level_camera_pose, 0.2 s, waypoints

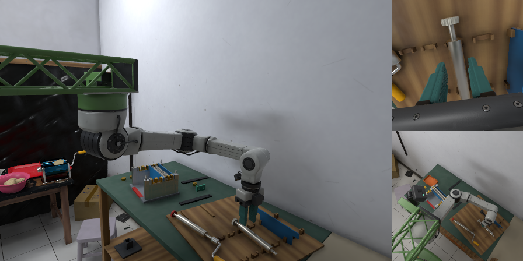R 207 492 777, 0 100 0, 85 0 53, 35. Base. Camera 569, 1 21 98, 100 -4 0
R552623444500600500585500553035 B500500500

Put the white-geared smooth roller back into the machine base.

R556626439500600500584500554035
